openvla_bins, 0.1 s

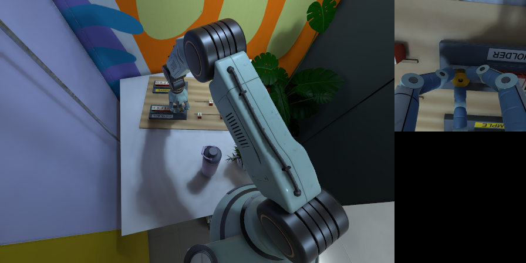R -89 -120 894, 0 46 89, -89 -41 21, 18, tips 0 -17 146, 16 8 146, -15 9 146. Base. Head -12 63. Camera 1545, 0 -45 -89

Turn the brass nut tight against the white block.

128 128 129 128 147 166 6 128 128 128 128 128 128 128 128 128 128 128 128 128 128
